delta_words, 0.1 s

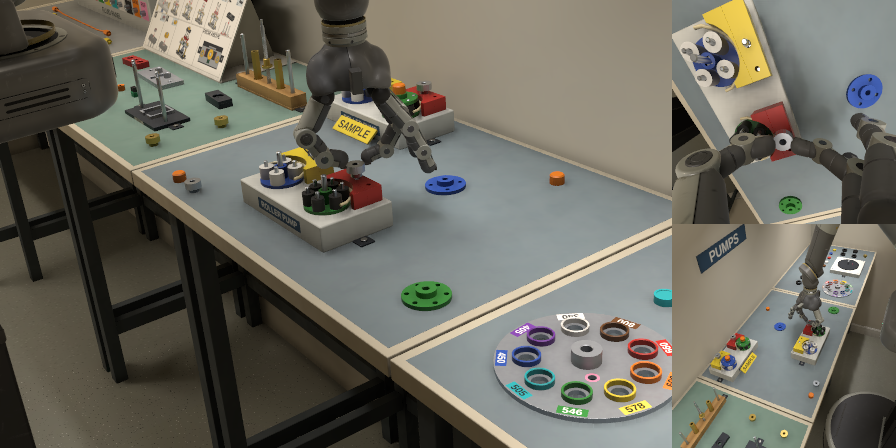R -21 514 1248, -1 100 0, 98 1 18, 17, tips 0 -22 158, 30 95 175, 0 18 160, -30 96 176. Base. Camera 602, -4 44 90, 100 10 0

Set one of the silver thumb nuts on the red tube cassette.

R right 1 down 3 near 2 cw 29 close 15t500508496i500500500m500488494r500500500 B500500500
